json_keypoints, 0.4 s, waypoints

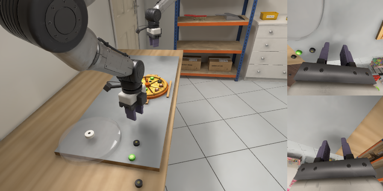R 208 -341 127, 0 0 -100, 64 -77 0, 35. L 133 302 74, 0 0 -100, -31 -95 0, 34. Base. Camera -70 800 495, 26 -80 -54, -96 -27 -6
{"right": {"points": [208.6, -341.4, 246.8, 190.3, -320.0, 126.9, 225.8, -362.2, 126.7]}, "left": {"points": [132.6, 302.5, 194.2, 124.5, 276.6, 74.3, 141.0, 327.8, 74.2]}, "base": [0.0, 0.0, 0.000]}

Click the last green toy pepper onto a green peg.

{"right": {"points": [208.3, -341.2, 246.4, 190.0, -320.0, 126.5, 225.4, -362.2, 126.3]}, "left": {"points": [87.6, 453.5, 189.0, 74.6, 430.6, 68.9, 100.8, 477.5, 69.1]}, "base": [0.0, 0.1, 0.000]}
